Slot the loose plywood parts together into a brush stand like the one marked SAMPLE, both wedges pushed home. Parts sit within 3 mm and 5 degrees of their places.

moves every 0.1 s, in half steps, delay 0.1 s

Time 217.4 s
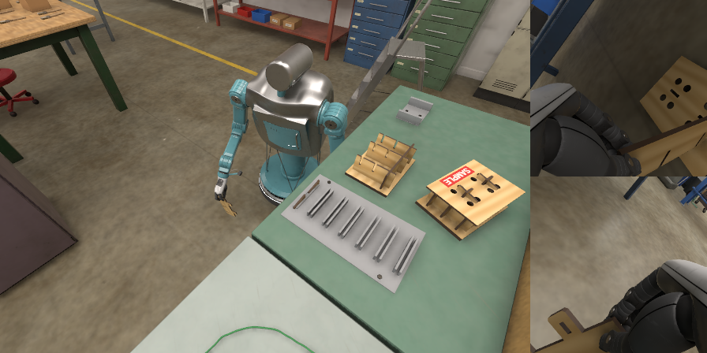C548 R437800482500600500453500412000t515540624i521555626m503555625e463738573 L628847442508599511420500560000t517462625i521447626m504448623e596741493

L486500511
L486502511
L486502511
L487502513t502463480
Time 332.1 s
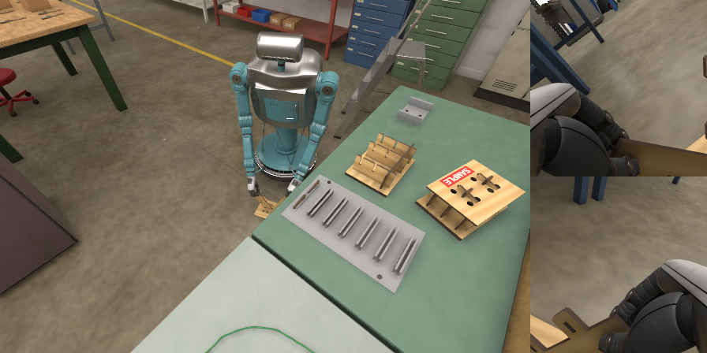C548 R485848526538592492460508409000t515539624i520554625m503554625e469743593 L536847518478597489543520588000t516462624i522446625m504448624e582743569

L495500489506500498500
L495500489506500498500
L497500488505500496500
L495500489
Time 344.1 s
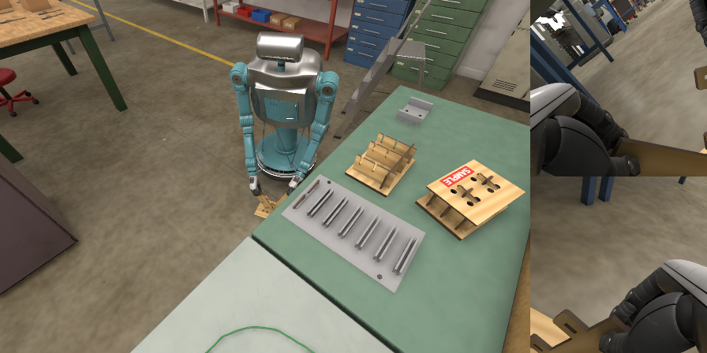C548 R489847527540592493462510408001t514539624i520554625m504555625e471743594 L538845522474594477544533584000t517462624i522446625m506448625e584743570

R491502505
R493502504
R492502502
R492502502
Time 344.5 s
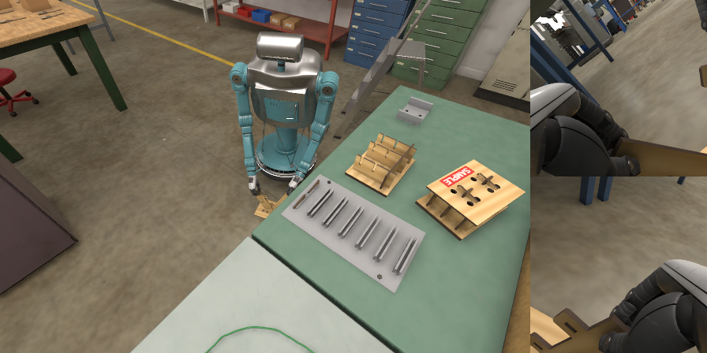C548 R487847528539592493462509408000t515539624i520554625m504555625e469743595 L538845522474594477544533584000t517462624i522446625m506448624e584743570

R496502501
R500502500
R500504500
R500500500
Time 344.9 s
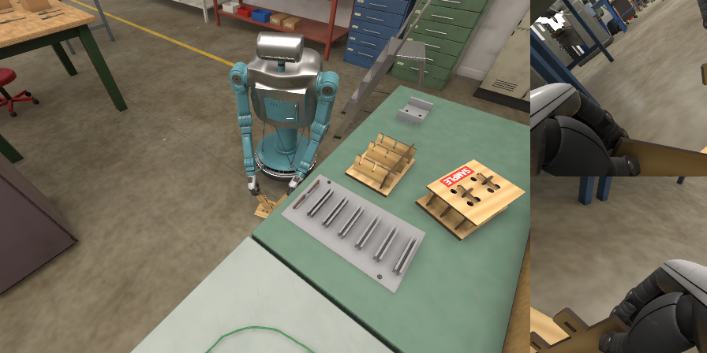C548 R486848528540592493462509408000t515539624i520554625m504555626e468743594 L538845522474594477544533584000t517462624i522446625m506448624e584743570

hold
hold
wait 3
R499500496502500499500 L500502500500502500500
R498500492506500498500 L499504498
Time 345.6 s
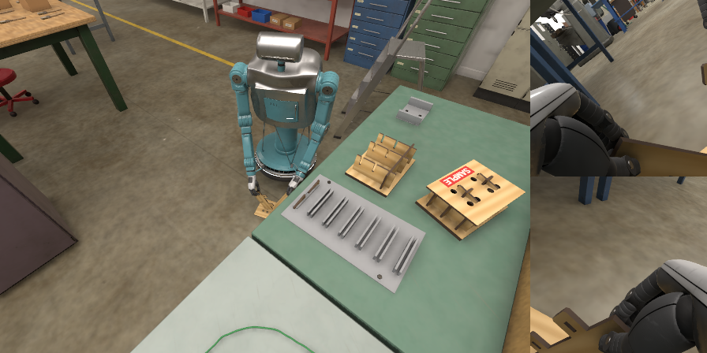C548 R486848528540592493462509408000t515539624i520554625m504555626e468743594 L538845522474594477544533584000t517462624i522446625m506448624e584743570

R495502491508500498500 L501504496502504499500
R495502489506500498500 L499504496
R495502489506500498500
R495502489507500496500
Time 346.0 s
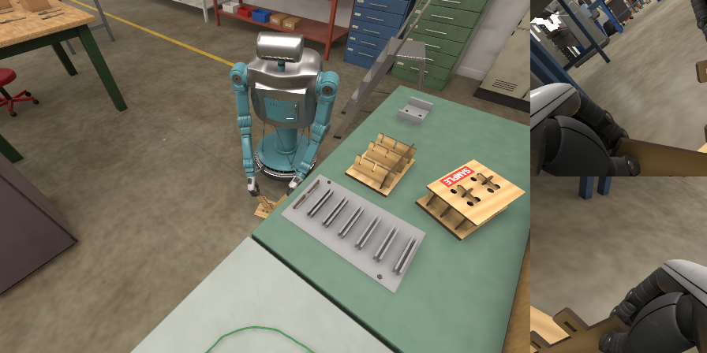C548 R485848526541591497462513408000t515539624i520554625m504555626e467743592 L538846522474594478546532583000t517462624i522446625m506448624e584743568

R495502489507500496500
R495502491506500498500
R496502495
hold
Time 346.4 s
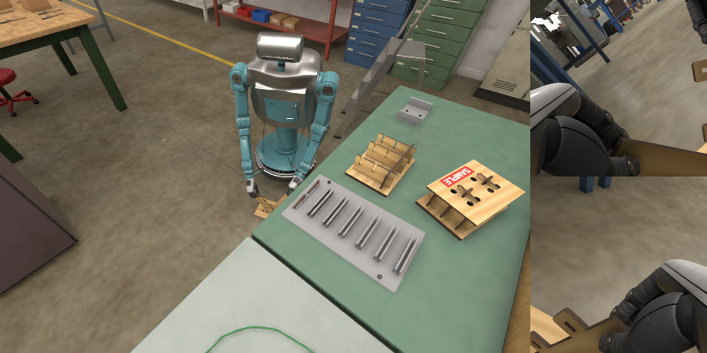C548 R484848524543590501462518409000t515539624i520554625m504555626e466743588 L538846522474594478546532583000t517462624i522446625m506448624e584743567

hold
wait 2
L500502500
L501504502
hold
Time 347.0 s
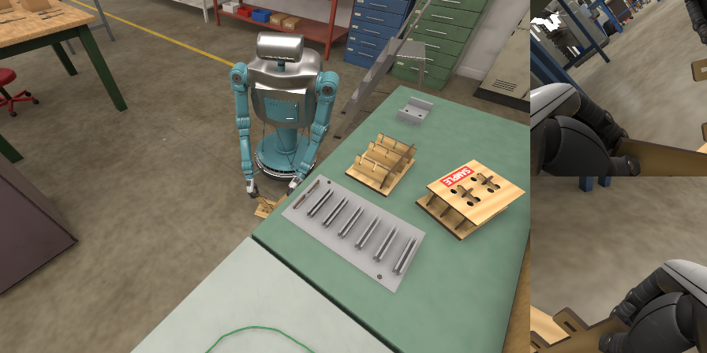C548 R484848524542591501462519409000t515539624i520554625m504555626e466743588 L538846522474594478546532583000t517462624i522446625m506448624e583743567

L500502500
L499502498
L498502501
L498502501
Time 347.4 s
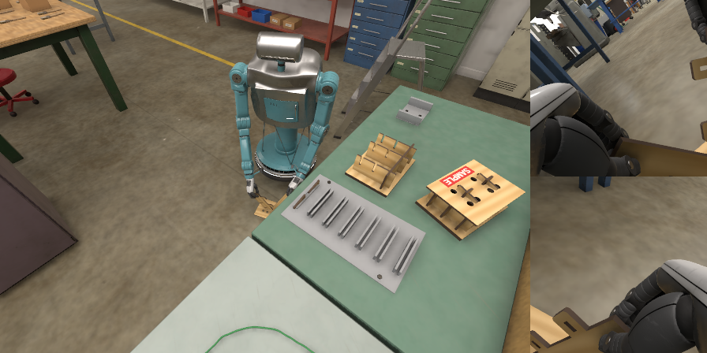C548 R484848524542591501462519409000t515539624i520554625m504555626e466743588 L538847522474594478546532583000t517462624i522446625m506448624e582743566

L500502500
L500502500
hold
R500500500 L500500500t502480492i499510496m499509495
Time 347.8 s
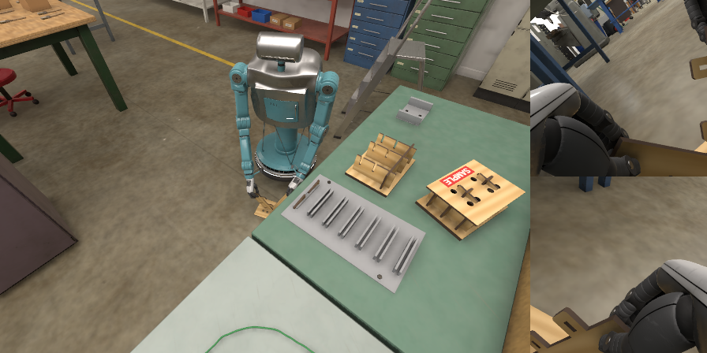C548 R484848524542591501462519409000t515539624i520554625m504555626e466743588 L538847522474594478546532583000t517462624i522446625m506448624e582743565

hold
hold
Lm501508496
hold
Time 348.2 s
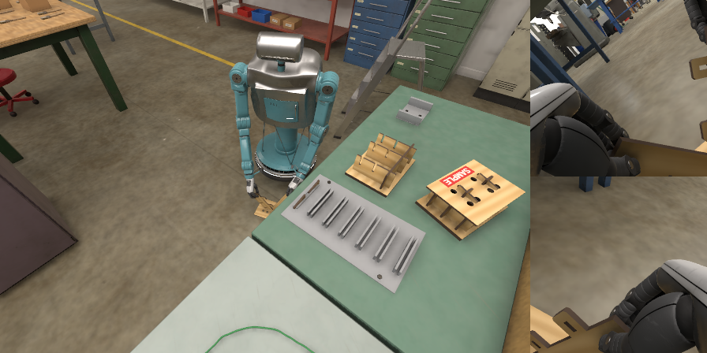C548 R484848524542591501462519409000t515539624i520554625m504555626e466743588 L538847522474594478546532583000t517462624i522446625m504448624e582743565

hold
hold
L501500502
L501500504
Rt502520492m500492496 L501500504
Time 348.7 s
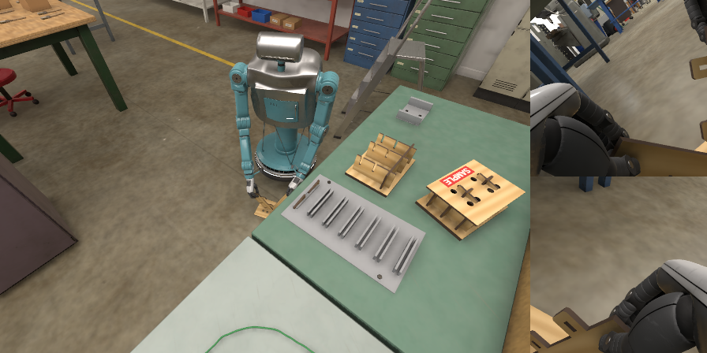C548 R484848524542591501462519409000t515539624i520554625m504555626e466743588 L538847522474594478546532583000t517462624i522446625m505448625e582743565

L501500504
L501500504
L501500504
L501500504
